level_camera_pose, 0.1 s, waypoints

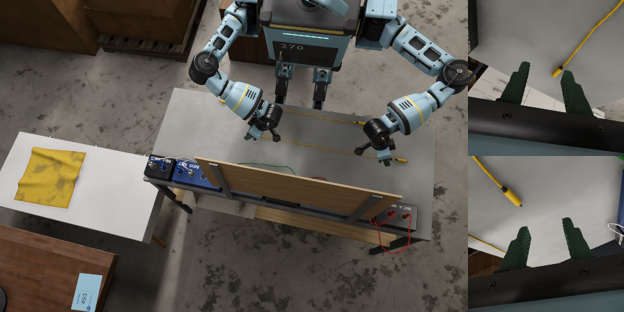R -86 1336 614, -47 88 9, -47 -16 -87, 44. L 459 1335 475, 39 90 -17, 0 19 98, 44. Base. Camera 1441, -11 93 35, 99 11 0
R479834404453588509453484413044 L615834369539590483500519598044 B500500500

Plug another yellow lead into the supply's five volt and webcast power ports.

R482836406448585512457486411044 L620835370546587484505516599044 B500499500
